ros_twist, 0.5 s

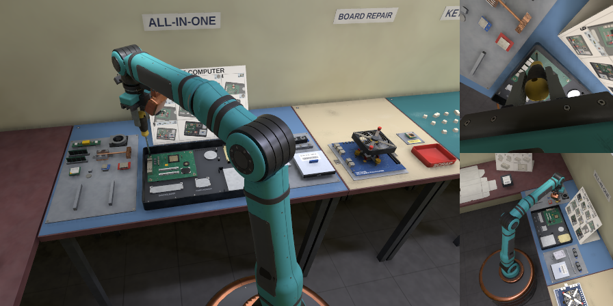R 604 450 178, -1 0 -100, 88 -47 0, 31. Camera -293 213 786, 75 -8 -65, -7 -100 3

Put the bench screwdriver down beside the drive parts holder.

twist: {linear: {x: 0.003, y: -0.021, z: 0.083}, angular: {x: -0.01, y: -0.01, z: 0.04}}
gripper: {position: 0.028}
